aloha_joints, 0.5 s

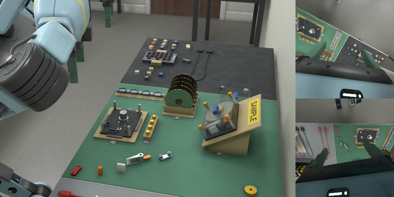R joints 156 30 -79 113 -52 102 -90, 353 -96 297, 0 0 -100, 0 100 0, 110. L joints 165 63 -98 112 -60 110 -127, 405 327 279, 0 0 -100, 0 100 0, 110. Torso joints 320. Base. Camera 525 -1041 765, 1 86 -51, 100 -1 0
[2.882, 1.104, -1.715, 1.952, -1.055, 1.918, -2.224, 1.00, 2.727, 0.524, -1.387, 1.972, -0.905, 1.776, -1.574, 1.00, 0.320, 0.000, 0.000, 0.000]

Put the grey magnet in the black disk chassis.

[2.804, 1.013, -1.672, 1.942, -1.066, 1.865, -2.054, 1.00, 2.703, 0.598, -1.444, 2.014, -0.955, 1.750, -1.455, 0.64, 0.320, 0.000, 0.000, 0.000]
